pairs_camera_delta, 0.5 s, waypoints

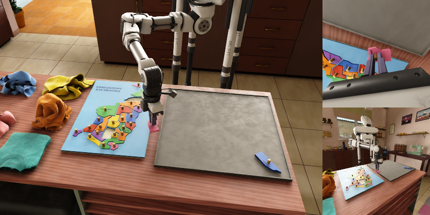R -35 57 1145, 0 76 64, 42 59 -69, 9. Base. Camera 1631, 1 -77 -64

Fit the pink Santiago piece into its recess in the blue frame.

position x=-159 y=+1 z=+1 rotation rx=-0.2 ry=+15.0 rz=+13.1 grip=-9 | base forward=+0 left=+0 turn_left=+0.0
